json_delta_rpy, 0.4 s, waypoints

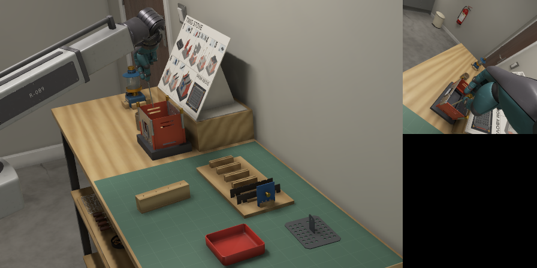R 714 90 302, 8 -1 -100, 35 94 2, 6, tips 15 38 121, 23 59 121, 6 58 123, -7 29 64, -17 31 57. Base. Camera -549 -1551 964, 61 68 -39, 71 -69 -9

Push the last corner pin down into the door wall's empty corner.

{"arm": {"position": {"x": 21.2, "y": 20.9, "z": -20.1}, "rotation": {"roll": 0.5, "pitch": 4.5, "yaw": -2.8}, "grip": 0.00, "thumb": {"thumb_x": -2.0, "thumb_y": 6.4, "thumb_z": -2.2}, "middle": {"middle_x": -0.3, "middle_y": -7.1, "middle_z": -3.0}, "ring": {"ring_x": -0.2, "ring_y": 0.2, "ring_z": -0.8}, "little": {"little_x": 0.6, "little_y": 0.1, "little_z": 0.3}}, "base": {"forward": 0.1, "left": 0.1, "turn_left": 0.0}}
